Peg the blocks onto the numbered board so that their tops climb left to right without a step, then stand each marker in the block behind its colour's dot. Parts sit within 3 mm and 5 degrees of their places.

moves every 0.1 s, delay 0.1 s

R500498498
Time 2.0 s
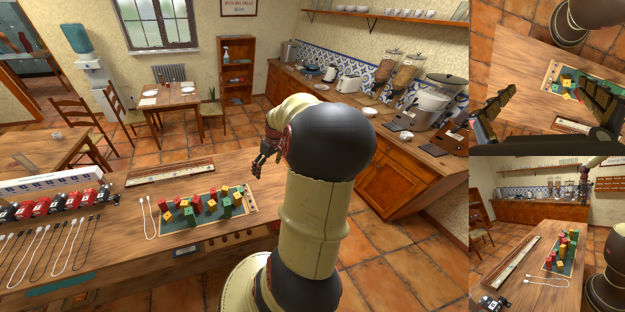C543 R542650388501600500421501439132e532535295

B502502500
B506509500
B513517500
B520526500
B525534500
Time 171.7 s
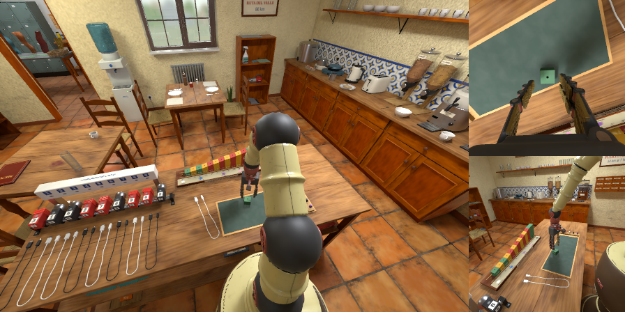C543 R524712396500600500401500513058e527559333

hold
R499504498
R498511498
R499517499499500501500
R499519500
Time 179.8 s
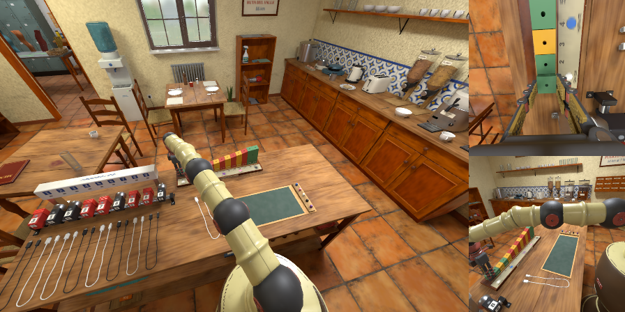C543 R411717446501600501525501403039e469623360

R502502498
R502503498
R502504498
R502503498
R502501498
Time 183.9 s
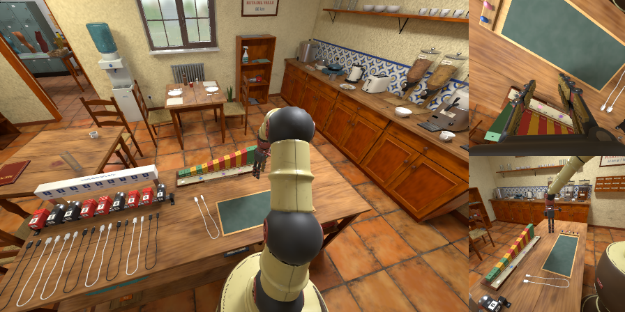C543 R544689417500600501429500429053e536556334

R571524484499516499500
R571523485500516499500
R571524485500515498500
R570523485500515498500
R568522485500515499500
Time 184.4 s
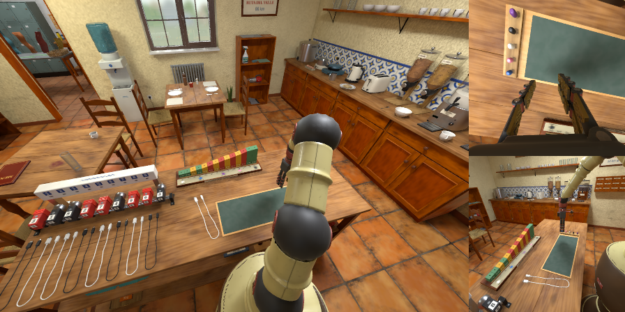C543 R581702409500600500412500452053e554563336

R560519487501513499500
R549515490501511499500
R532509493500507498500
R518504496500504498500
R507501499
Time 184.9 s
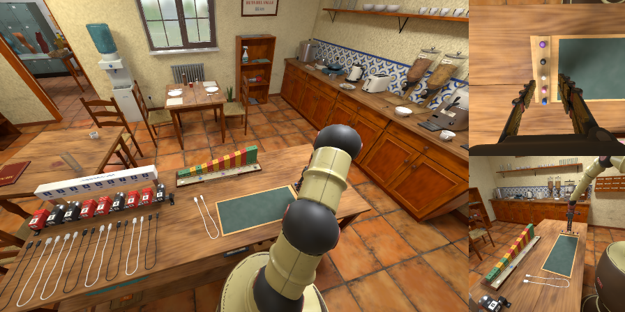C543 R609712403499600500404499473053e569571337

hold
R500499499
R500498499500500500500
hold
R500499499500500500476
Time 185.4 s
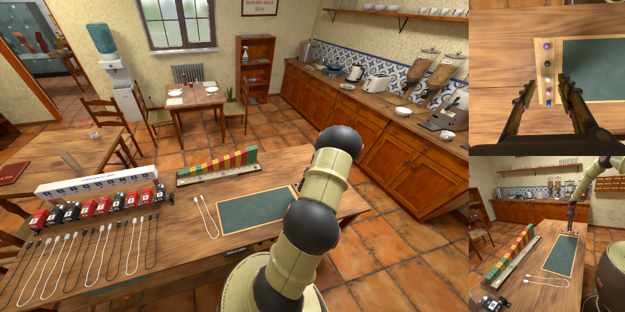C543 R611712403501600500403501474053e571571337

R499503499
R499508499
R499513499
R499515499
R499514499
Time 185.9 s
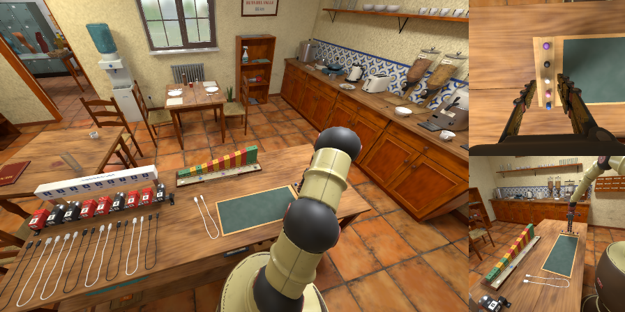C543 R611716403501600500403500474046e571574339

R500511499
R500506499
R500503498
hold
hold
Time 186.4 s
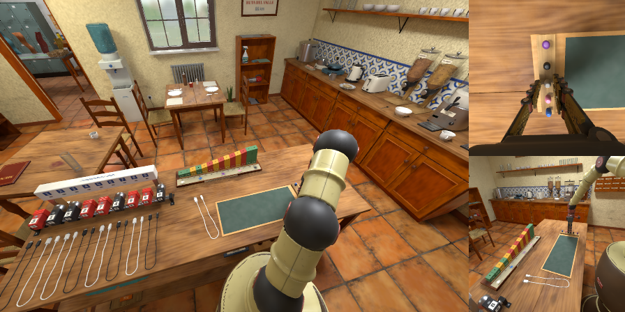C543 R611722403501600500403501474029e572577341

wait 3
R498499500
R497499500
hold
R499498499
hold
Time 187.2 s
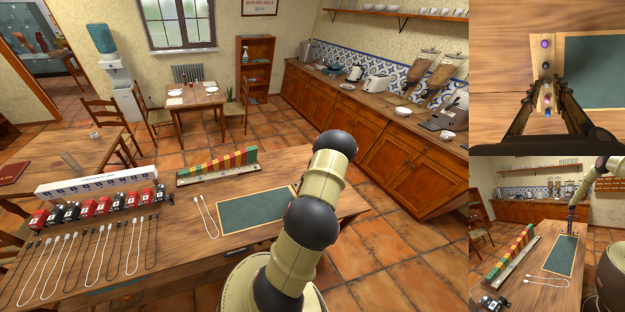C543 R610722403501600500403501474029e572577341

hold
R500498499500500500472
hold
hold
hold
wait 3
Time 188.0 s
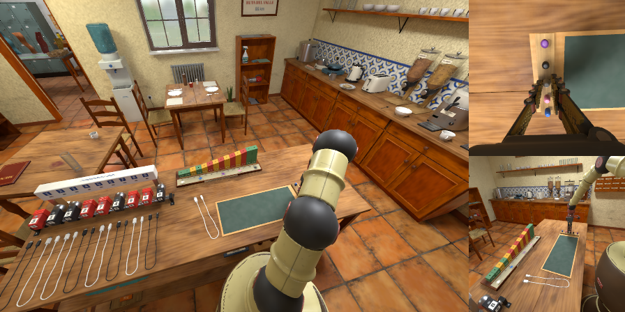C543 R610722403501600500403501474016e572577341

hold
hold
hold
hold
hold
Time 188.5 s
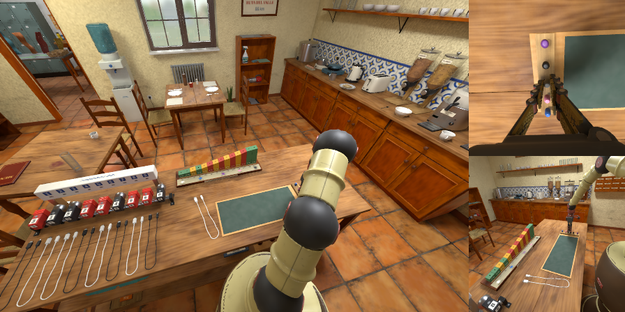C543 R610722403501600500403501474014e572577341

R499495498
R499492498
R499486498
R499480499
R497476500
R492477501
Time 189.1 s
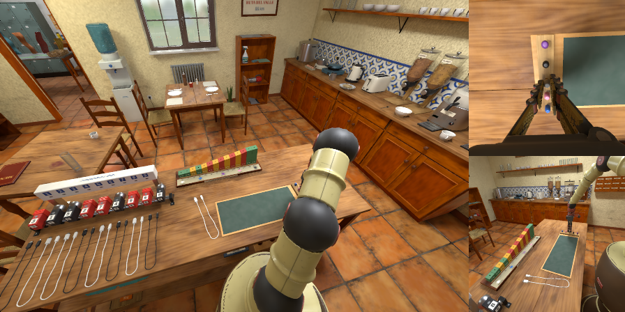C543 R610718403501600500403501474014e571574339

R478477504
R462476507
R446476510
R436477512
R432478512
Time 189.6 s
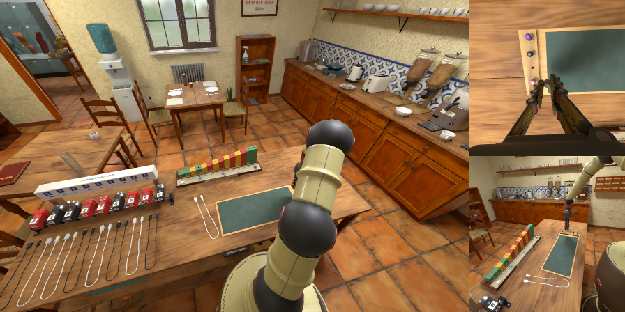C543 R594706407501600500403501474014e560565336

R432479513
R431484513
R431488514
R431493513
R431496513
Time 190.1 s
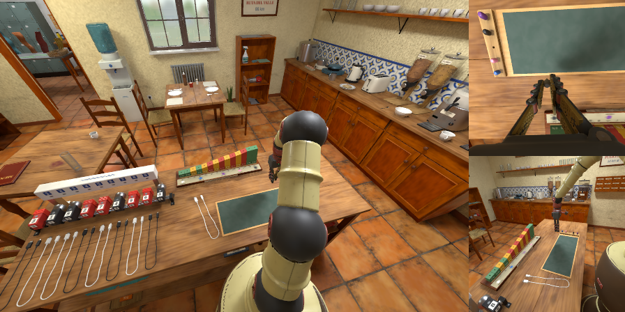C543 R558697415502600500403502474014e542560336

R431498513
R430498514501500501500
R430498514
R431498514
R431498514
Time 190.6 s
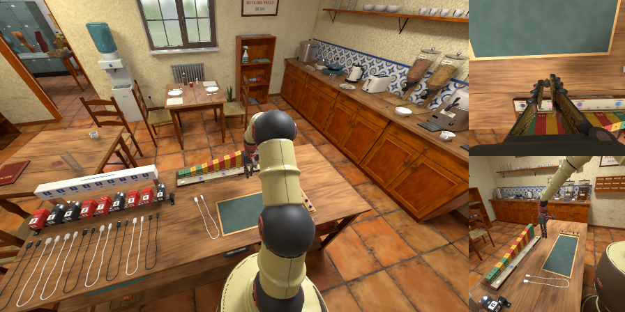C543 R521696423502600500403502474014e525562340

R431499513
R430499514
R430499514
R430499514
R431499514
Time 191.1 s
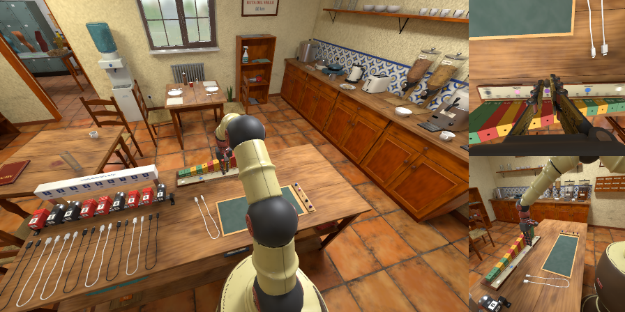C543 R484696430502600500403502474014e508569346

R431501514
R431504513
R431507513
R431510514
R433511513
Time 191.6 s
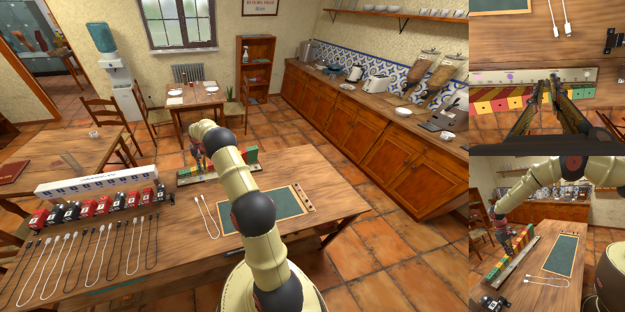C543 R448698438502600500403502474014e489584352

R437512512
R447509511502500501500
R457507509
R470504506
R483503503
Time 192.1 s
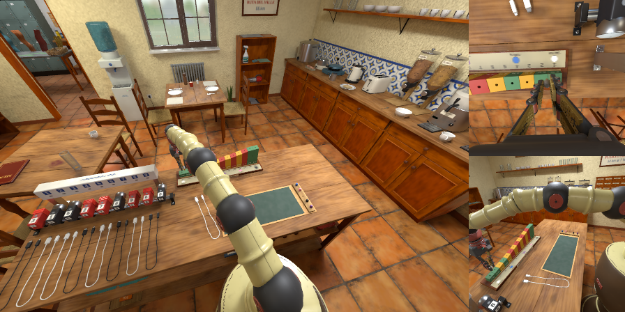C543 R417703445502600501403502475014e473610358

R493500501
hold
hold
hold
hold
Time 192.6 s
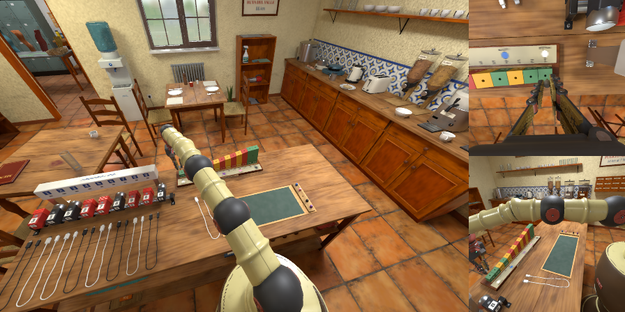C543 R411704447501600502403501475013e470618359

hold
R503499498
R505499497
hold
hold
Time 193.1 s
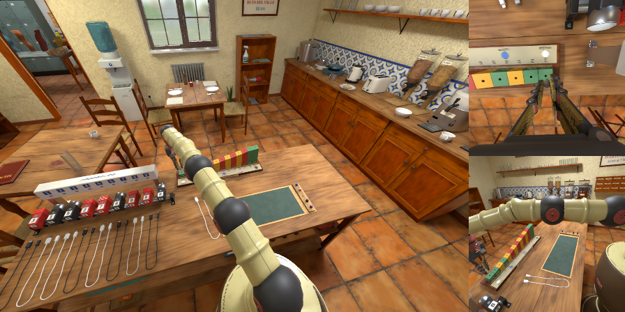C543 R412705446501600502403501474013e470618359

hold
hold
R503502498
R504506497
R504508497
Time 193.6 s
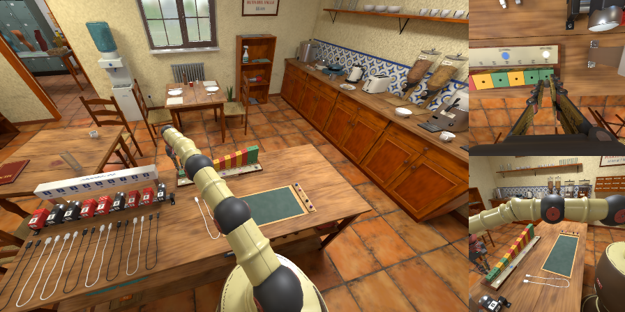C543 R412706446501600502403501474013e470617359

R502506498
R502505498
R502505498
R502506498
R502510498
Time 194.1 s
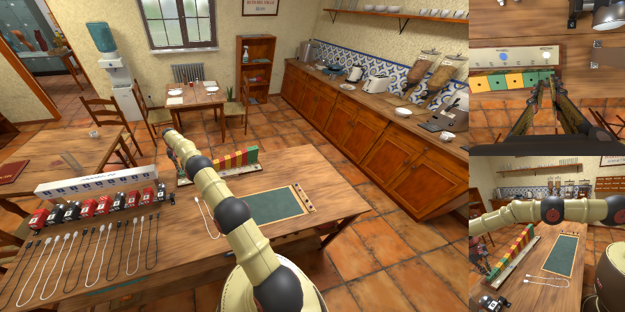C543 R412709447501600502403501474013e470619360

R502511498
R502513498499500500500
hold
hold
hold
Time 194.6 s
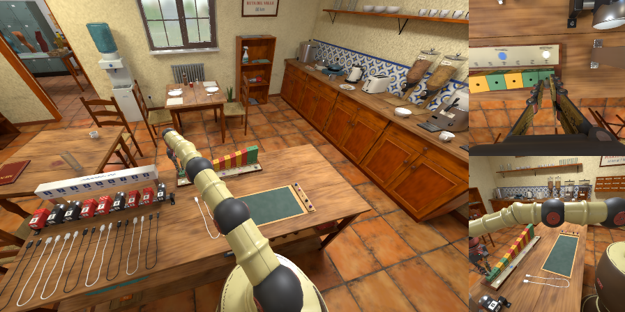C543 R411710448501600502403501474014e469622361

hold
R503502496
R503494496
R503489497
R503485497
R503487497
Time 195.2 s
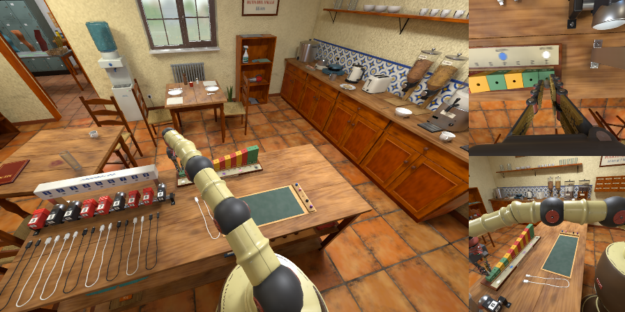C543 R412709446501600501403501474014e470619359

hold
hold
hold
hold
hold
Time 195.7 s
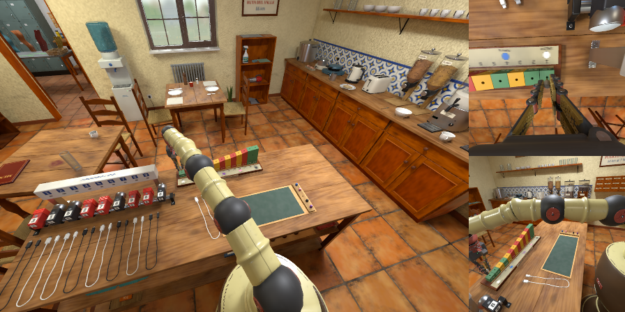C543 R412706446501600501403501474014e470618359

R502497497
hold
hold
R502498498
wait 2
R502502498
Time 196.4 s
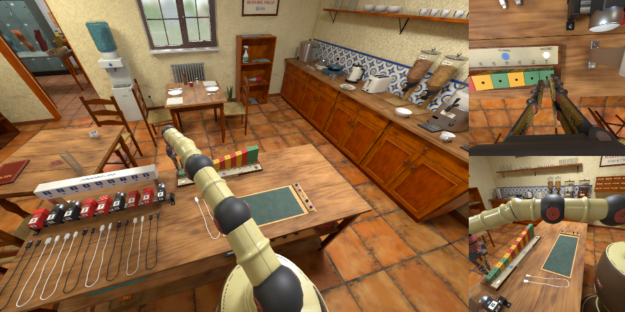C543 R412706446501600501403501474014e470617359

R502506498
R502508498
R502507498
R502506497
R502505497
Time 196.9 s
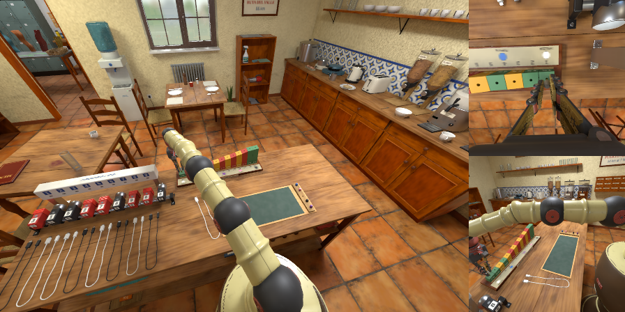C543 R412710446501600501403501474014e470620359

R502507498
R502508498
R502505499
R502502498
hold
